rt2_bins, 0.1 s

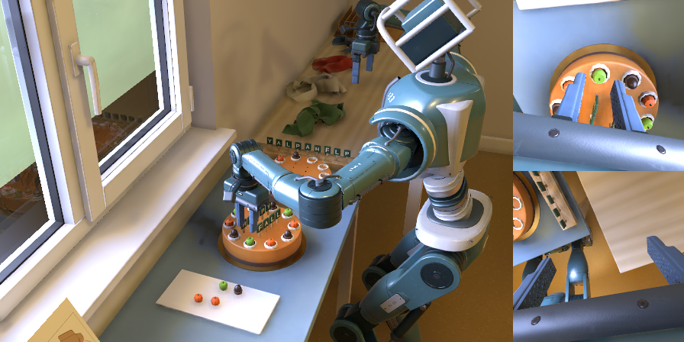R 338 -319 304, 0 0 -100, 0 -100 0, 110. L 364 388 138, 0 -1 -100, 98 -18 1, 31. Base. Camera -308 1497 1070, 43 -74 -51, -87 -50 -1

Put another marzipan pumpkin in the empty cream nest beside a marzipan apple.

0 128 128 128 128 128 128 0 127 147 128 128 128 123 182 128 128 128
